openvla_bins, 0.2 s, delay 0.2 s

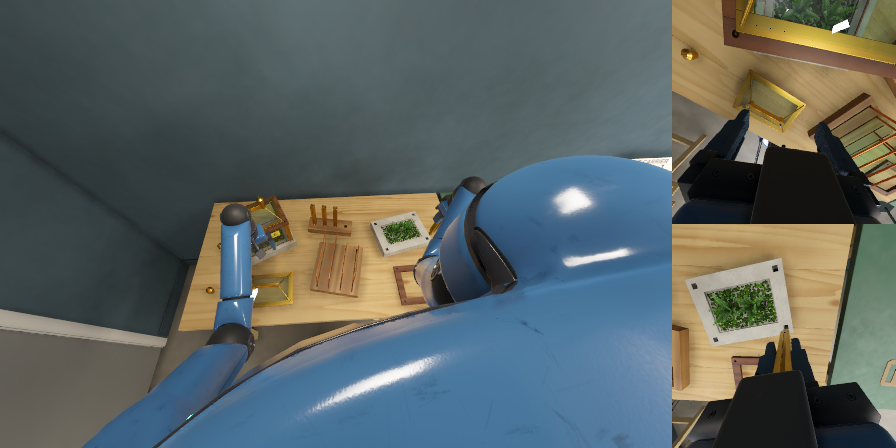R 420 -21 913, -5 41 91, 96 -23 15, 22. L -276 100 812, 0 54 84, 89 -39 25, 94. Base. Camera 957, 0 -54 -84

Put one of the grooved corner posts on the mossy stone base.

128 131 131 128 128 128 0 128 128 128 128 128 128 255 128 128 128
